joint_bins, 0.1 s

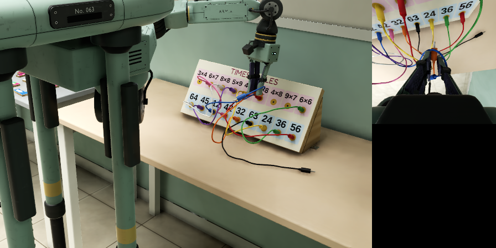R joints -38 111 82 94 -116 -100 -48, 702 -101 209, -10 2 -99, -19 -98 0, 13. Torso joints 614. Base. Camera -420 -721 636, 71 57 -40, 64 -77 3

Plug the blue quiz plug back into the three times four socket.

118 127 121 146 131 133 127 0 128 128 128 128
